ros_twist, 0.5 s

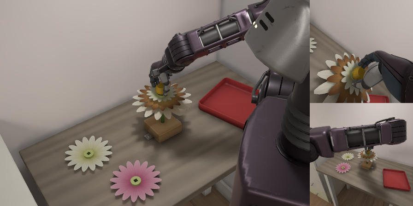R 413 -453 175, 0 0 -100, 78 -63 0, 40, tips 13 13 105, 20 66 106, 5 66 106, -8 34 56, -18 33 48. Base. Camera 101 328 819, 30 -71 -64, -93 -36 -4

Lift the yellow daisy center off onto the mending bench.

twist: {linear: {x: 0.001, y: 0.001, z: 0.000}, angular: {x: 0.01, y: 0.01, z: -0.12}}
gripper: {position: 0.040}
thumb: {thumb_x: 0.000, thumb_y: 0.000, thumb_z: 0.000}
index: {index_x: 0.000, index_y: 0.000, index_z: 0.000}
middle: {middle_x: 0.000, middle_y: 0.000, middle_z: 0.000}
ring: {ring_x: 0.000, ring_y: 0.000, ring_z: 0.000}
little: {little_x: -0.001, little_y: 0.000, little_z: 0.004}
cmd_vel: {linear: {x: 0.000, y: 0.000}, angular: {z: 0.000}}
